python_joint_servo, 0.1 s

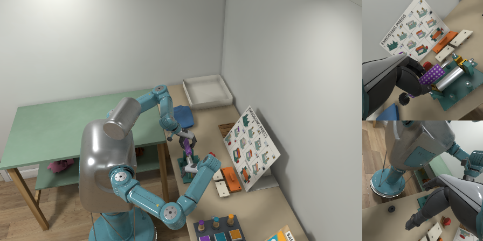R joints 106 55 -73 99 131 -99 -72, 444 -230 177, 0 0 -100, -57 82 0, 96, tips 15 -12 123, 24 106 124, 7 106 126. L joints 116 23 -85 121 67 -97 92, 482 35 153, 0 2 -100, -100 5 1, 27, tips 15 -26 124, 24 -67 125, 6 -68 125. Torso joints 174. Base. Camera 218 -1194 1423, 14 75 -65, 98 -21 -3
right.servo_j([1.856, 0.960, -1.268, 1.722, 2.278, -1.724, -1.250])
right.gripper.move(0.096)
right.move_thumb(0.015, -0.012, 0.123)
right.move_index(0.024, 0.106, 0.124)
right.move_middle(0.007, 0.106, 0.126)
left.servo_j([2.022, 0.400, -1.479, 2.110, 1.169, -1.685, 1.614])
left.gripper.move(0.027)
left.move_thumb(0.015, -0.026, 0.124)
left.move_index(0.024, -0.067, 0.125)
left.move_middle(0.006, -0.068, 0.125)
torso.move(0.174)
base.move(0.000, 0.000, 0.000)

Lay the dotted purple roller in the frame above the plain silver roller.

right.servo_j([1.856, 0.959, -1.268, 1.723, 2.279, -1.723, -1.249])
right.move_middle(0.006, 0.105, 0.126)
left.servo_j([1.997, 0.265, -1.506, 2.000, 1.128, -1.700, 1.669])
left.gripper.move(0.012)
left.move_thumb(0.017, -0.051, 0.116)
left.move_index(0.022, -0.055, 0.122)
left.move_middle(0.005, -0.054, 0.120)
